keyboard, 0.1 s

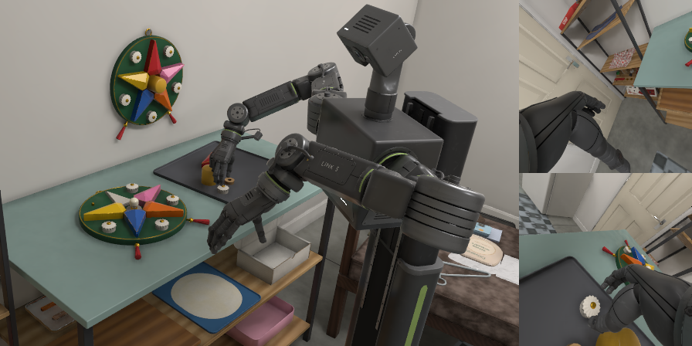R -32 778 1529, 0 100 0, -40 0 -91, 46, tips 13 10 104, 20 69 106, 5 68 105, -8 34 56, -18 33 50. L 18 573 870, 0 100 0, 95 0 30, 81, tips 13 10 103, 18 -89 104, 3 -90 105, -11 -90 102, -24 -88 86. Base. Camera 831, 5 44 90, 99 -10 0

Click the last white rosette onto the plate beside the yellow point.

R> f8 x1 thumb 0 2 0 index 0 -1 0 middle 0 -1 0
